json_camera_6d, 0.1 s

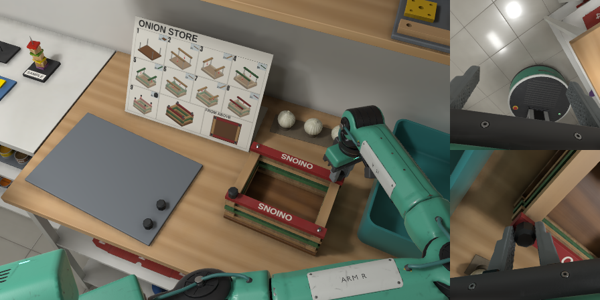R 295 63 1111, -3 59 81, -90 33 -27, 26. L -720 60 980, -2 58 81, 91 -32 25, 110. Base. Camera 1060, 2 -58 -81
{"right": {"position": [0.295, 0.063, 1.111], "rotation": [0.427, 0.739, -0.521, -0.904, 0.333, -0.269], "gripper": 0.026}, "left": {"position": [-0.720, 0.060, 0.980], "rotation": [-0.404, -0.748, 0.526, 0.915, -0.315, 0.253], "gripper": 0.110}, "base": [0.000, 0.000, 0.000]}

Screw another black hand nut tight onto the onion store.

{"right": {"position": [0.295, 0.063, 1.111], "rotation": [0.422, 0.741, -0.523, -0.906, 0.328, -0.266], "gripper": 0.037}, "left": {"position": [-0.720, 0.060, 0.980], "rotation": [-0.404, -0.749, 0.525, 0.914, -0.316, 0.252], "gripper": 0.110}, "base": [0.000, 0.000, 0.000]}
